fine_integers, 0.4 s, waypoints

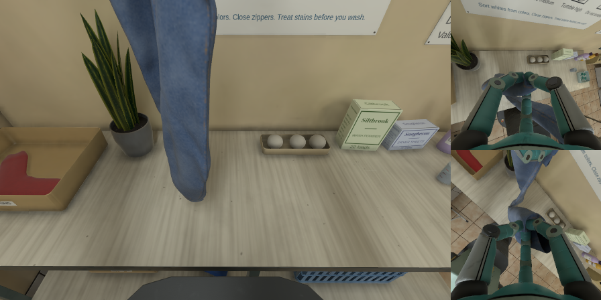R 438 60 1531, 45 19 -87, 32 -95 -4, 2, tips 0 -12 145, 9 2 147, -6 3 147. L 580 136 1530, 58 -36 -74, 28 -76 59, 1, tips 0 5 146, 5 -6 146, -12 -5 144. Base. Head 0 42. Camera 110 1 1450, 74 0 -67, 0 -100 0
43792,5988,153101,-28873,-4573,-7464,223,0,-1154,14546,883,154,14671,-610,310,14667,58008,13610,153033,24443,6168,6832,131,0,505,14635,453,-640,14632,-1200,-522,14351,0,0,0,9,7317

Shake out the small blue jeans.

42511,8715,153106,-28508,-3597,-6964,3884,0,1594,12703,-2827,-1599,11251,2995,-1757,11114,58298,12967,153006,24752,3454,7119,3598,0,-2400,12441,-2876,1621,11264,1783,1035,11959,47,2,0,21,7257
